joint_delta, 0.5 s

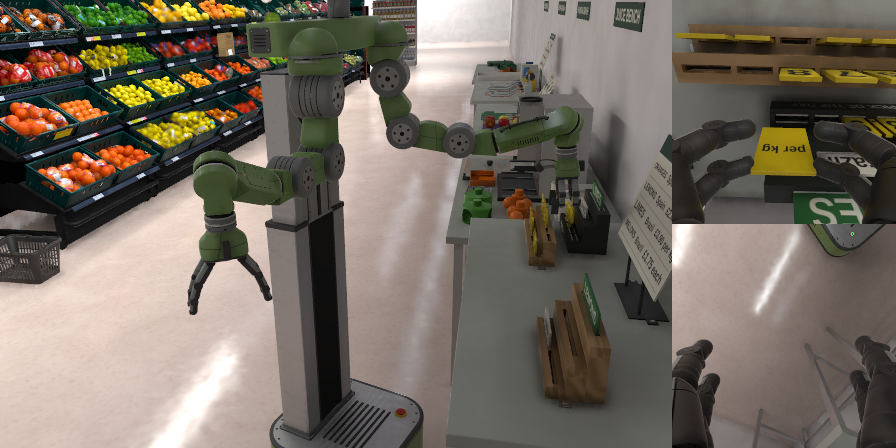R joints 81 0 79 33 121 147 -10, 159 -659 1066, 0 0 -100, 64 77 0, 126, tips 18 -74 147, 18 74 147, -18 74 147, -18 -74 147. L joints 20 14 54 39 46 -127 -46, 586 375 1011, 8 2 -100, -31 95 -1, 46, tips 18 31 131, 18 -31 131, -18 -34 131, -18 34 131. Torso joints 815. Base. Camera 930 -1438 1601, -51 79 -34, 85 53 -4

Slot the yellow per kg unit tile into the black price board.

R500499500501500500500500 L514533463489480531468501t500501500i500500500m500511497r500489497 B500500500
